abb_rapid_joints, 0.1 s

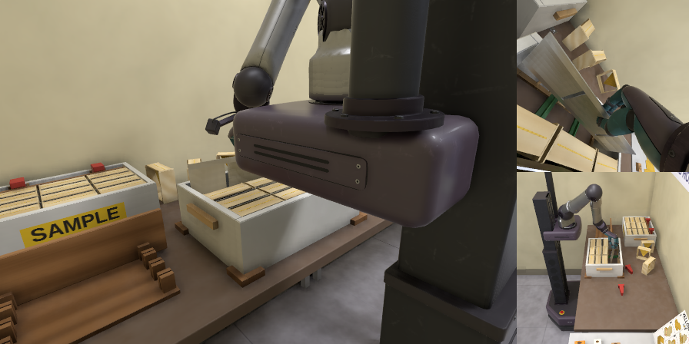R joints 39 53 42 139 39 -66 -64, 411 -62 937, 3 -38 -92, 99 -8 7, 0, tips 14 42 123, 19 53 126, 4 53 125, -13 52 123, -27 49 109. Torso joints 796. Base. Camera -186 383 1145, 75 -59 -31, -63 -78 -5
MoveAbsJ [38.8,53.2,42.0,139.2,38.6,-65.6,-63.6], vmax, fine, tool0;
g_MoveTo 0.0;
Set_thumb [14.0,41.5,123.4];
Set_index [19.3,53.4,125.7];
Set_middle [4.4,53.5,124.8];
Set_ring [-13.0,52.4,122.6];
Set_little [-27.2,49.2,109.4];
Set_torso [796.0];
Set_base [0.0,0.0,0.0];

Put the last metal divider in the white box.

MoveAbsJ [37.7,62.5,36.3,137.1,28.5,-69.5,-61.8], vmax, fine, tool0;
Set_thumb [16.0,57.3,116.4];
Set_index [19.5,40.2,120.1];
Set_middle [4.5,50.3,123.5];
Set_ring [-12.7,50.5,121.7];
Set_little [-27.1,49.2,109.4];
Set_torso [797.3];
Set_base [-0.2,0.0,0.0];
